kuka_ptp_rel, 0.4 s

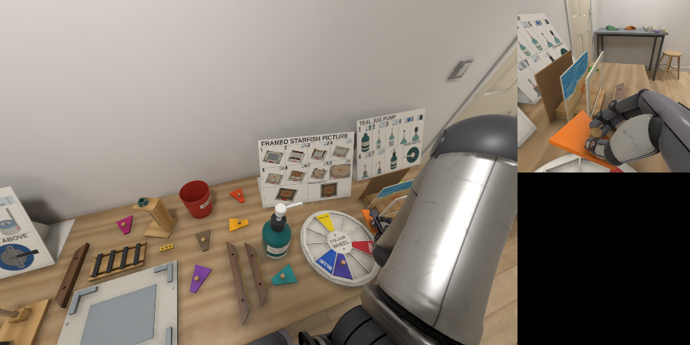R joints 143 36 -46 135 -2 63 69, 308 -490 157, 73 -16 -66, -21 -98 1, 8, tips 12 29 104, 20 49 105, 5 51 105, -8 32 50. Torso joints 804. Base. Camera 127 -27 699, 67 -21 -71, -30 -95 0

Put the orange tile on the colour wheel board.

PTP_REL {A1 -12.78, A2 0.54, A3 25.54, A4 -15.93, A5 47.06, A6 -2.21, A7 -16.29}
GRIP(0.0)
